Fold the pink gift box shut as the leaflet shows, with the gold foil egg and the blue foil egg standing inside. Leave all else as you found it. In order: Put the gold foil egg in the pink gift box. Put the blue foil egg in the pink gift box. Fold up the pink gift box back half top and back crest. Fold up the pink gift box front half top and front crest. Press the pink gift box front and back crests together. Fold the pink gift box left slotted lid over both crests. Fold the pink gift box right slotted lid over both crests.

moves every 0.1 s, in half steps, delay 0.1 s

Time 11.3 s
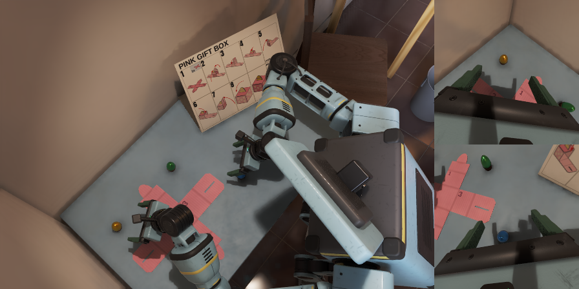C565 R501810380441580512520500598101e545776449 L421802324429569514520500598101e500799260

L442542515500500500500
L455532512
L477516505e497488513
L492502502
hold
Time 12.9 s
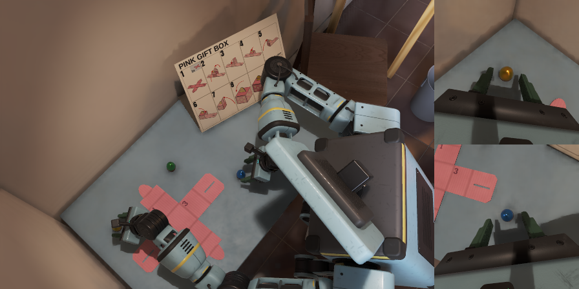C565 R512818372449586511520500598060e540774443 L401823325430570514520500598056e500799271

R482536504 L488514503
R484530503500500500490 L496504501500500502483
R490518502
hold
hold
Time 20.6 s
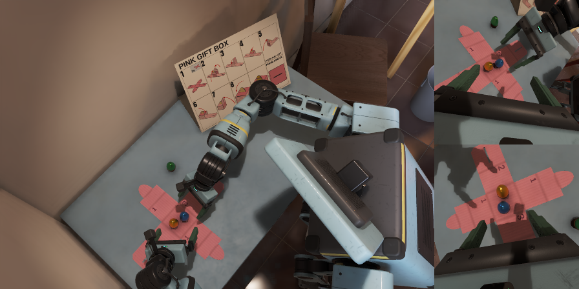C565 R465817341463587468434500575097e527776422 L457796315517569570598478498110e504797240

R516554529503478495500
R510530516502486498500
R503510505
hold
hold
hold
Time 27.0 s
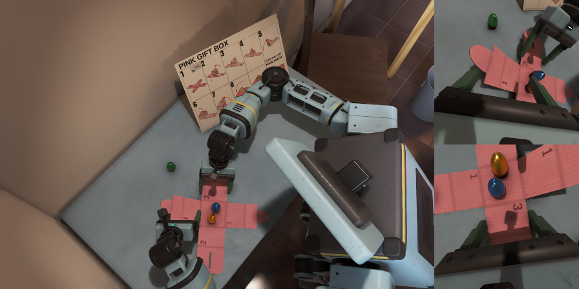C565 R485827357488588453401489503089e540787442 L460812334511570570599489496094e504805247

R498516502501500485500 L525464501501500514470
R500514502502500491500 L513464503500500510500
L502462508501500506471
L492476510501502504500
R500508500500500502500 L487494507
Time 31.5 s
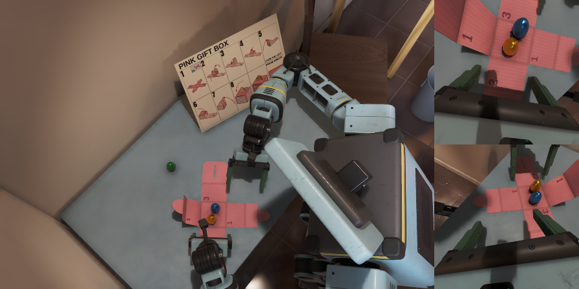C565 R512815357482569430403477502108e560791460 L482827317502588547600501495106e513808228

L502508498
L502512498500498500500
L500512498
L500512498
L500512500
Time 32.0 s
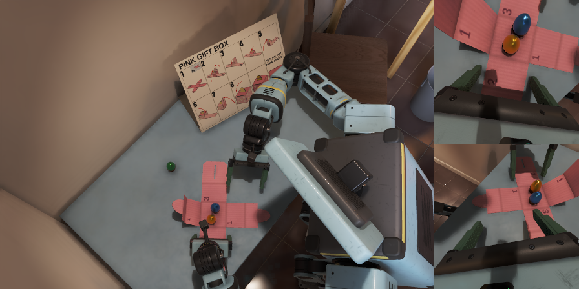C565 R512815357482570430403477502108e560791460 L482829316501588547600501497103e514809227

L500500500
hold
hold
hold
hold
hold
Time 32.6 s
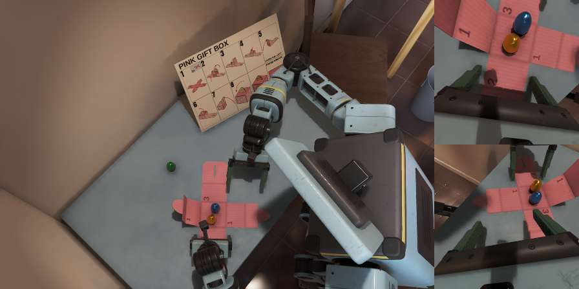C565 R512815357482570430403477502108e560791460 L482829316501588547600501497103e514809227

L500504500500500500493
L500506500500500500483
L496506501
hold
hold
hold
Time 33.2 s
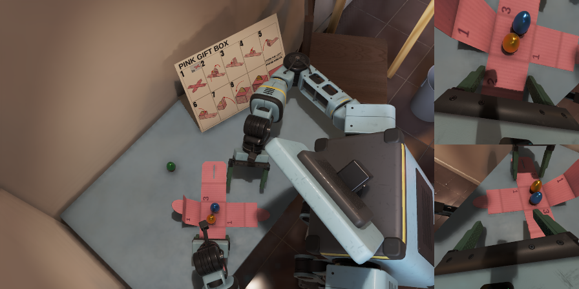C565 R512815357482570430403477502108e560791460 L482829316502588547600500497089e514810227

hold
R502518489 L498500500500500490500
R504534479 L496494501499500478500
R504540471 L496490501498500472500
R501534465 L498490500498500474500
R500524453 L498496500499500484500
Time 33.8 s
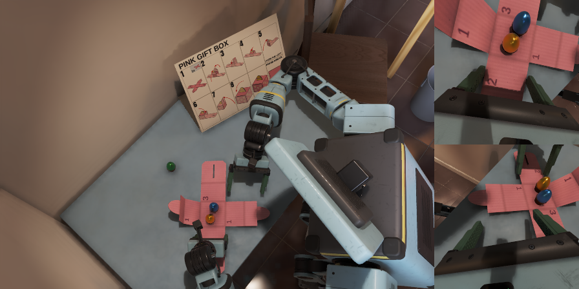C565 R512820354482570430403477502108e558794458 L482828316511588547599490496089e512809230

R500508443
R499490447500502498500 L500502500500500498500
R496472462501502494500
R484454481500500490500e469468478 L500506500501498506500
R472442496499500486486 L502510500501498514500
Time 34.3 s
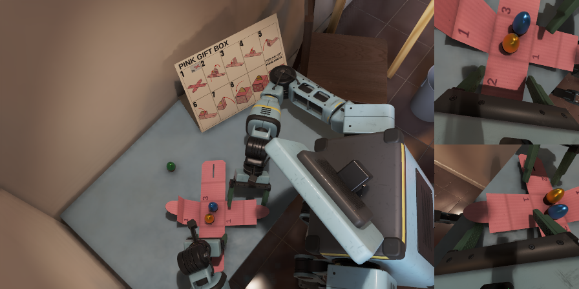C565 R512821340483570431402480503108e548796449 L481827316519587546598480496089e511808232

R467442501499500484500 L502512500500500518500
R465450501499500484464 L502512500499500516500
R469460498501500484500 L502512500499500516500
R475466499501500485470 L502512500499500516500
R487464495500500490500
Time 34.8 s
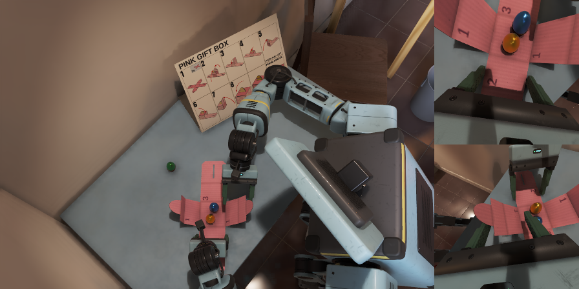C565 R504807340494571430400494503071e541788444 L482829316505588547600496497089e513809228

R495462495499500494471 L502506500500500502500
R505478493 L500506500
R511494494
R509500496
hold
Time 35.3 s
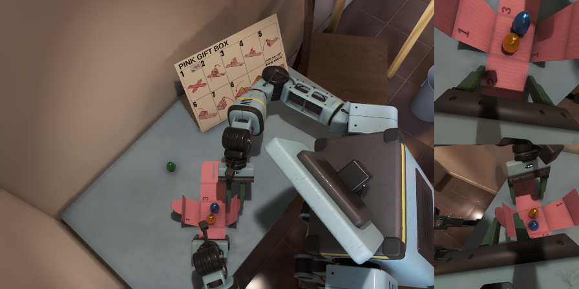C565 R504800339498571430400499502029e539784442 L482829316501588547600500497089e514810227

hold
R500502500500500500480
hold
hold
hold
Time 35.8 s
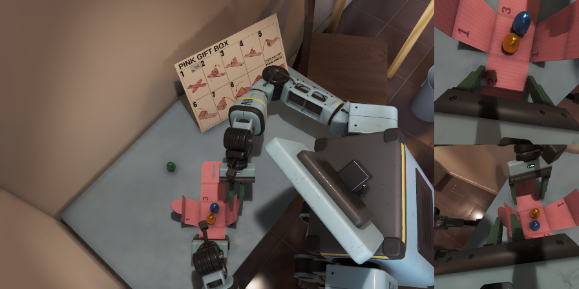C565 R504800338498571430400499503011e539784442 L482829316501588547600500497089e514810227

R500500498500500500492
hold
R496500499
R476502501
R455504501
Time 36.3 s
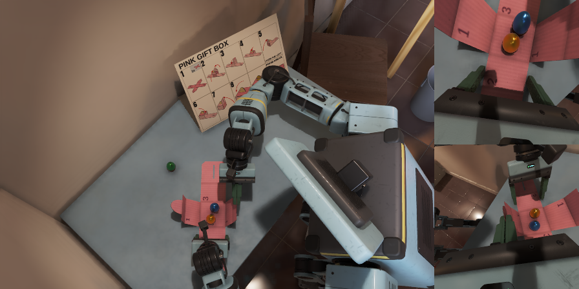C565 R504800338498571430400499503000e539784442 L482829316501588547600500497089e514810227

R441510500
R435514502
R439524501
R447536501
R464542502
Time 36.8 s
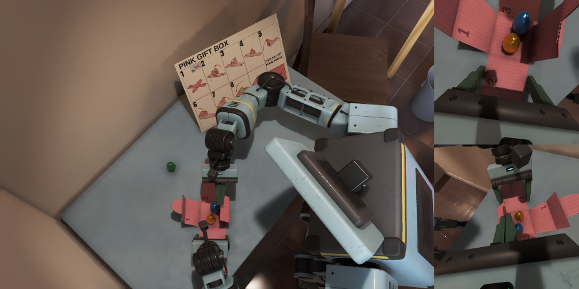C565 R489803339498571430400500502000e535786436 L482829316501588547600500497089e514810227

R478538501e496510493
R490524500
R496506501500502500500
R495498503500510500500
R491494506500516500521
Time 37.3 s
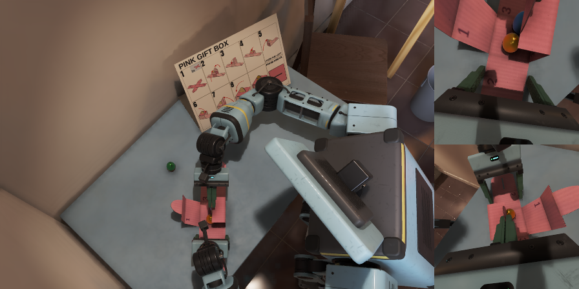C565 R484810339498571430400500503000e534789434 L482829316501588547600500497089e514810227

R490492508500520500500
R490492508500520500538
R488492513500522500500
R488492513500522500531
R487494515500524500500
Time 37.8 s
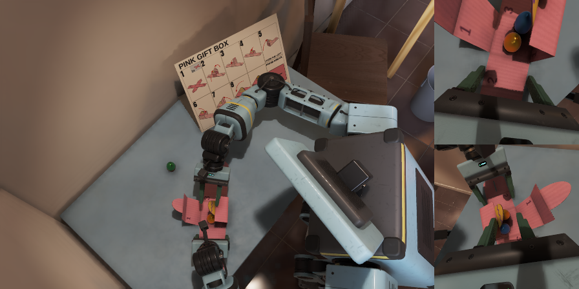C565 R481808341486571431402500521044e536787437 L482829316501588548600500497089e514810227

R485496516500524500529
R481498514502520498500
R474502514501514496523
R463506510501508494500
R456508503500502490509
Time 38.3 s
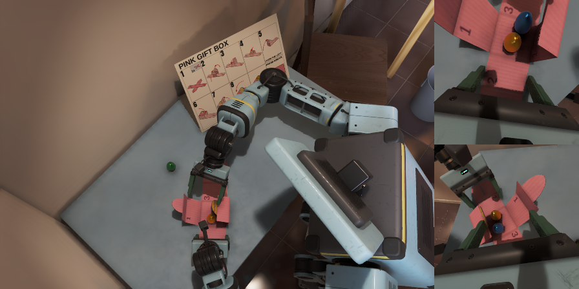C565 R476807345474572435408502539100e537785439 L482829316501588547600500497089e514810227

R464506495498488492500
R481504490499476494500
R491504488497470497500
R497504484497466497500
R503504485497464497500
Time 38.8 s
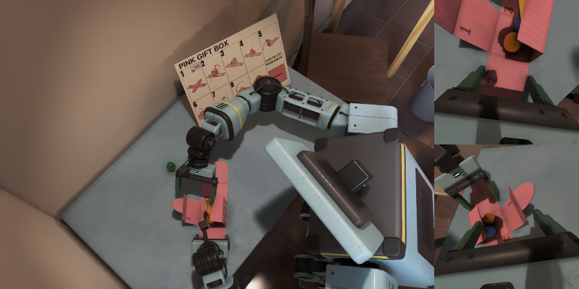C565 R469809344488572432404508526109e532786431 L482829316501588547600500497089e514810227

R512500487498466498500
R525498491498480502500
R539494492499494506478
R546492494500500508500
R544492495500500508460
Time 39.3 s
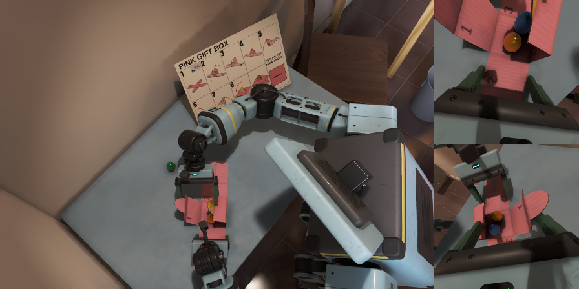C565 R473809341504571430400508503109e530788426 L482829316501588548600500497089e514810227

R536492496500500508472
R530494496501500506465
R522500497501500504500
R514506497501500504471e506498511
R506514499e503500505
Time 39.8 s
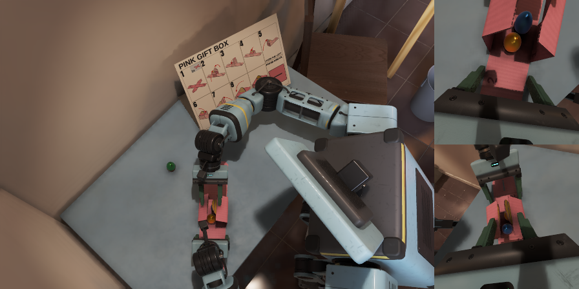C565 R483806340499571430400501503046e534788433 L482829316501588547600500497089e514810227

R502518498500500500480e503506503
R500522500
R500520500
R500512500
hold
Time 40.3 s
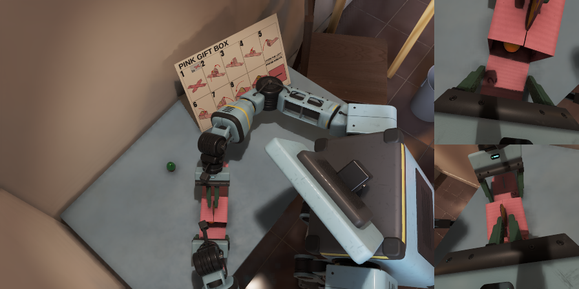C565 R484811339498571430400500503011e534790434 L482829316501588548600500497089e514810227

hold
R498502500500500500489
hold
hold
hold
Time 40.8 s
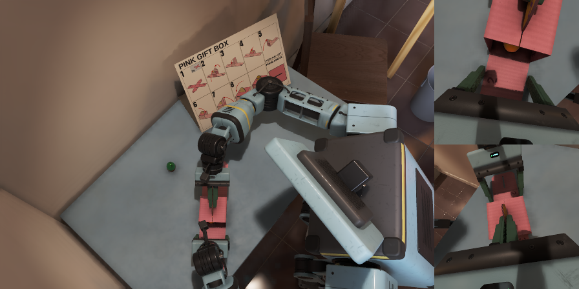C565 R484811339497571430400500503002e535790434 L482829316501588547600500497089e514810227

R500502500500498500500
hold
hold
hold
L500502500498500500515
L499500496498500500521
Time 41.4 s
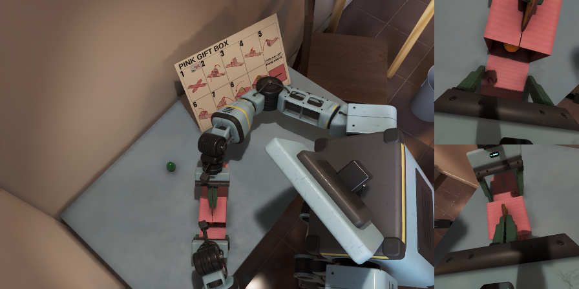C565 R484811339497571430400500503002e535790434 L482829316501588547600500497089e514810227

L500498480
L497494460502500502500
L498492445515500501500
R500500500498500500500 L499494437524502499500
R501498504490500500500 L499496427530502498500
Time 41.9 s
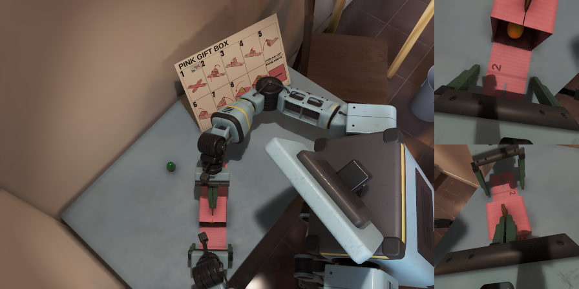C565 R484811340498571430400500503002e535790434 L482828307501585553600501497110e519809219

R500496510482500500500 L498496425531500500500
R499496516478500501500 L498498435525498501500
R499496516478500501500 L497498449518500500500
R500498510485500499500 L496498472510500498500
L498500492
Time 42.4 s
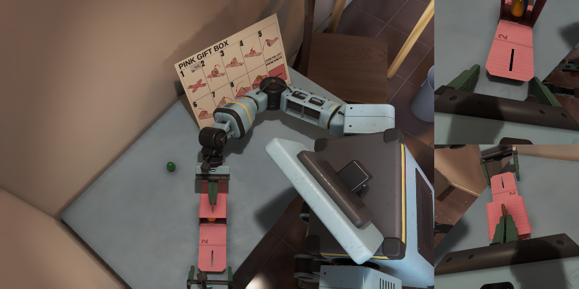C565 R484810343497559419400500503002e539796439 L481827290501571570600501497110e536806202

L500502500500500500500
L500502500500500500479
hold
hold
hold
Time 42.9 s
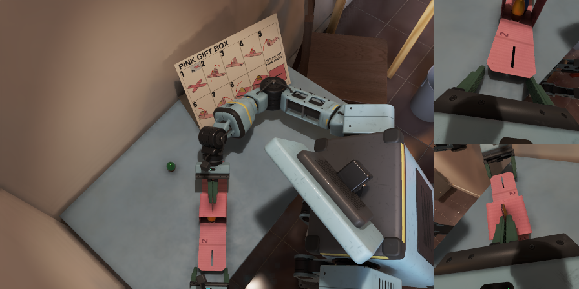C565 R484810343498558419400500503002e539797439 L481827290501571571600501497089e537806201

L500500500500500500478
hold
hold
hold
L500498500500500500482
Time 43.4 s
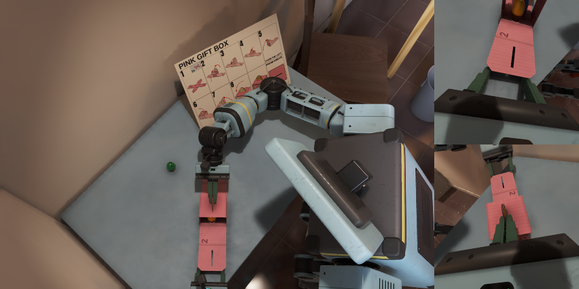C565 R484810343498558419400500503002e539797439 L481827290501571571600501497067e537806201

L500486502
L501468504500500500491
L502444518
L501424535
R499502496508500500500 L502420555
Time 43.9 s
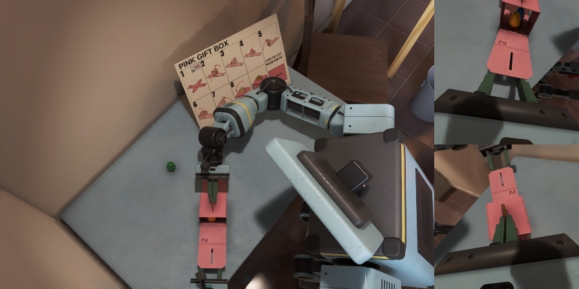C565 R484810343498558419400500503002e539797439 L481820291501571571600501498044e535805203

R500504490515500501500 L501430571
R499504488516500501500 L502450585
R499504488514500499500 L504470595
R499504488512500499500 L503488589500502500500
R500504492510500500500 L501496573
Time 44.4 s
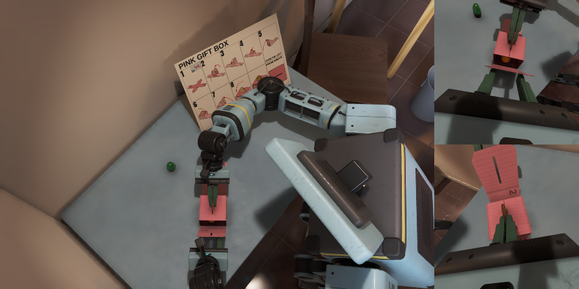C565 R484811340498568427400500503002e536792436 L482804314502571571600500497044e518804217

R499502496506500501500 L502500557
R500502498 L501502545
L499500525
hold
L500500500
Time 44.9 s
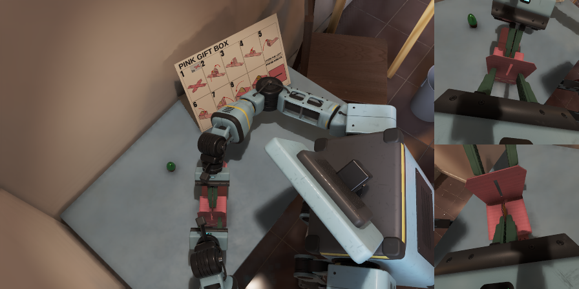C565 R484811340498571430400500503002e535790434 L482804326502571571600500497044e511805228

hold
hold
L501502504
R500500498502500498500 L502504508
L501504512
R500502500500500498500 L501502512
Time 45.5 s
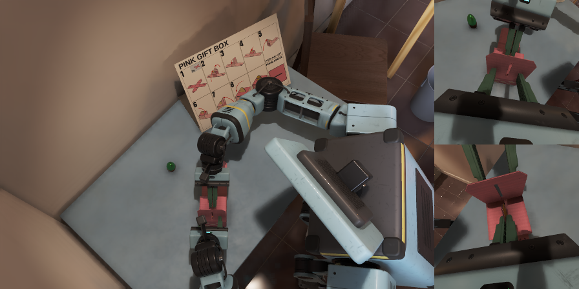C565 R484811339498571430400501503002e535790434 L482804327502571571600500497044e511805229

R500502500500500498500 L501502512
L500504510
L500506510
L500506510
L500506510
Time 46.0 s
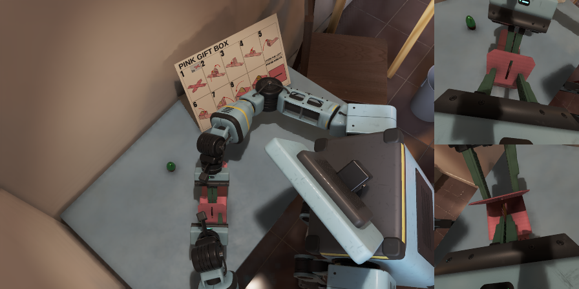C565 R484811339499571430400501503002e534790434 L482805329502571571600501497044e510806231

L500508508
L500508508
L500508508
L499508506
hold
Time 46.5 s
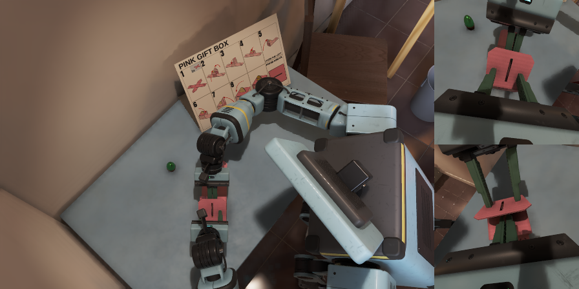C565 R484811339499571430400501503002e534790434 L483807332502571571600500497044e510807233

hold
hold
R500500500500500500512 L501500504
L502500508
R501496504
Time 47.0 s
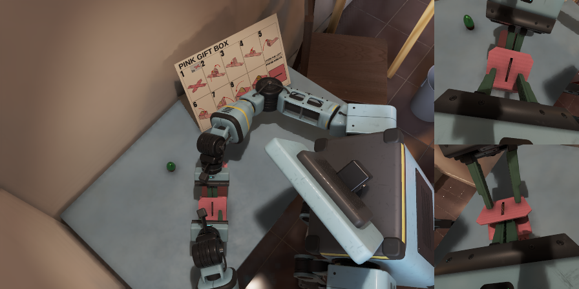C565 R484811339499571429400501503010e534790434 L483808333502571571600500497044e510807233

R501490512502500500500 L501500504
R499476525
R499464535500500500516
R500462539 L500504502
R500470539500500500522 L501508504
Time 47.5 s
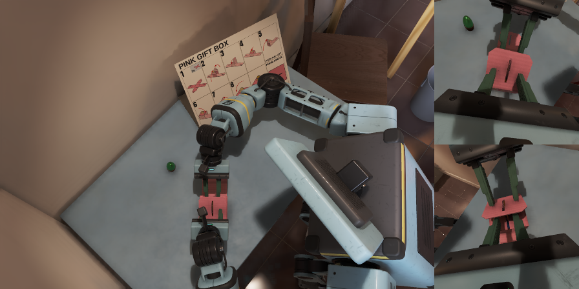C565 R484805345499571430400501503030e536788437 L483807333502571571600500497044e509807234

R499484545 L501510506
R502500555500500500525 L499512506
R502516565 L499512504
R503528569500500500524e535510540 L498512502
R503532569 L500512502
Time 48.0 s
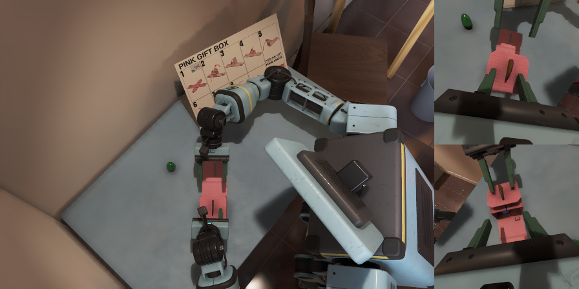C565 R485805360498571430400501503075e541788444 L483810335502571571600500497044e510809234

R502532567500500502522 L500510500
R503536563 L500508500
R502542557500498500507 L500510500
R501556551
R499566545
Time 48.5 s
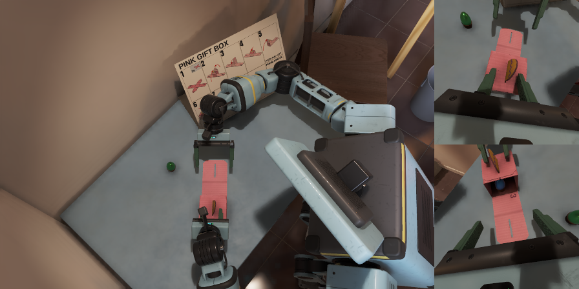C565 R486815377498571430400500503108e551792453 L483812335502570571600501497044e510810234

R502562536
R501548524
R499526513
hold
hold
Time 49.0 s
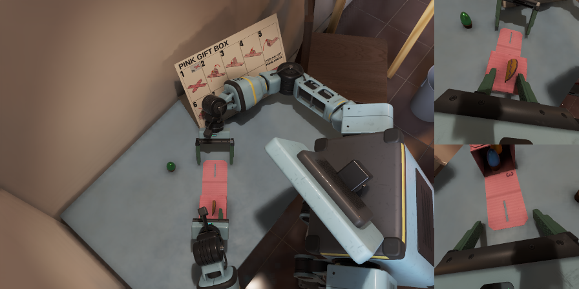C565 R486827384498571430400500503108e556798455 L483812335502570571600501497044e510810234

hold
hold
R502500502 L500502502
L501498504498500500472
hold
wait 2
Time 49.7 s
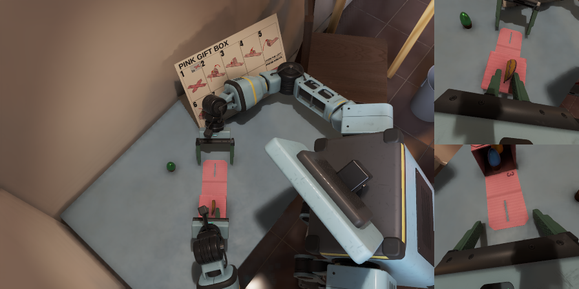C565 R486827385498571430400500503108e556798456 L483811335502571571600501497017e510809235

L500498500500500500484
hold
hold
hold
L500502500502500500500
L499500494510500498500e512506481
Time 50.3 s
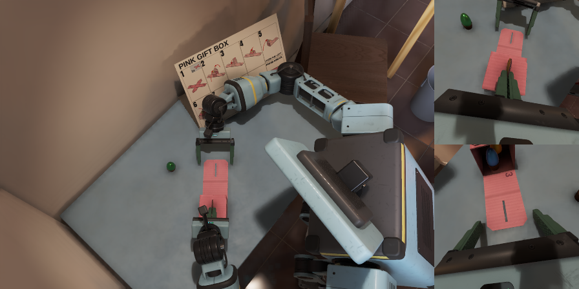C565 R486827384498571430400500503108e556798456 L483811335502571571600501497002e510809235

L499496488518500498500
L499496484522500497500
L499496484522500497500
L500498490514498499500
hold
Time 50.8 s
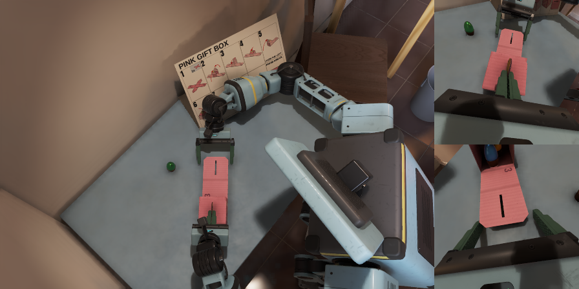C565 R486827384498571430400500503108e556798455 L483810332502559581600501497002e515813228

hold
R500500502500500500480
hold
R500500500
hold
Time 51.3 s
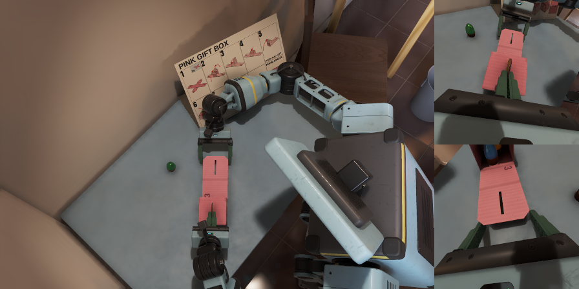C565 R486827385498571430400500503088e556798456 L483810332501557582600501498002e516814227

R500502500500500500479
hold
R500500500
hold
R500496500500500500482
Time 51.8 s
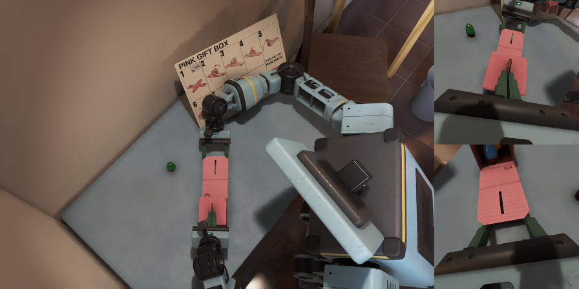C565 R486827385498571430400500503067e556798456 L483810332501557582600501498002e516814227

R500484498
R499466496500500500491
R498442482
R499424465
R498420445e468462482 L501504506492502500500
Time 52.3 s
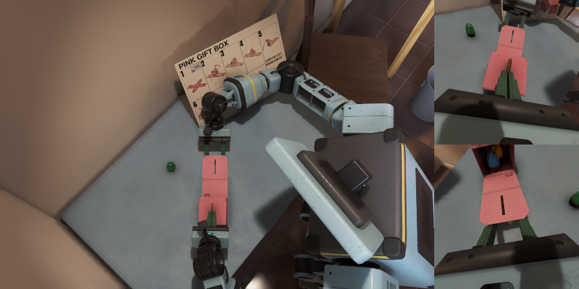C565 R486820383498571430400500503044e555795455 L483810332501557582600501498002e516814227

R499428427500500500500e462462473 L501504512485502499500
R498448413 L499506515484500499500
R498470404 L499504513485498499500
R499490410 L498504511489498498500
R498498425 L500504508492498500500
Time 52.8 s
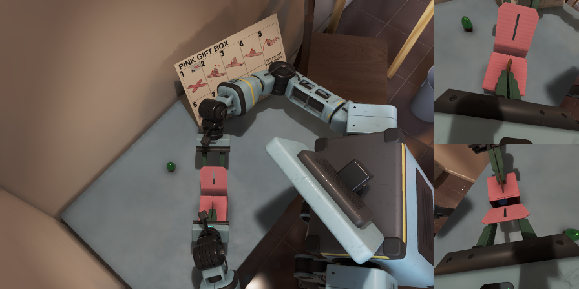C565 R485803363498571430400500503044e544787447 L483811334502568574600501497002e511810232

R498500441 L501504504494500501500
R499502455 L500506502
R499502476
hold
R500500500
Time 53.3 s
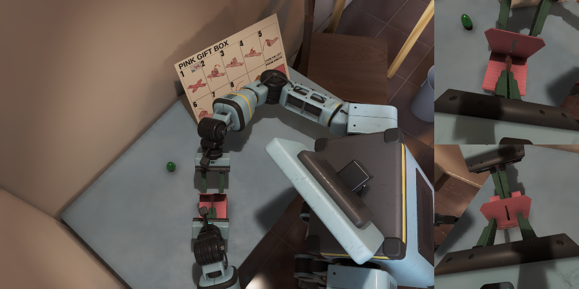C565 R485803349498571430400500503044e538787439 L483811335501570572600501497002e510809234

hold
hold
R499502496 L500506500497500497500
R498504492 L500506500497500495500
R497504488 L500506500497500495500
R499504488498500500500 L500506500497500495500
